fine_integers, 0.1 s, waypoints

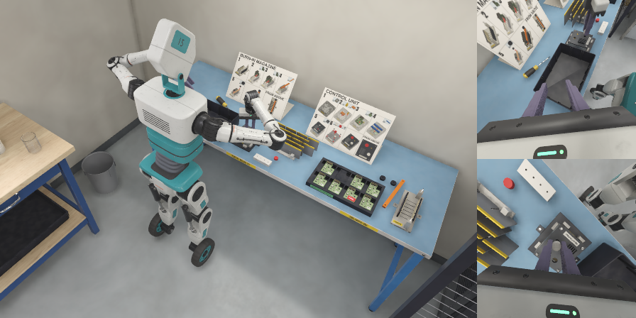R 399 -234 82, 1 -1 -100, -58 82 -1, 21. L 366 159 251, 33 -47 -82, -82 -57 0, 48. Base. Camera -896 -994 1505, 57 36 -74, 57 -82 4
39859,-23444,8175,-9527,29889,-105,2133,36569,15882,25097,24436,-12693,7728,4781,0,0,0

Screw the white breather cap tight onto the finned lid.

39695,-23410,7272,-9490,29907,-95,0,36573,15886,25087,24376,-12750,7731,4781,2,0,1
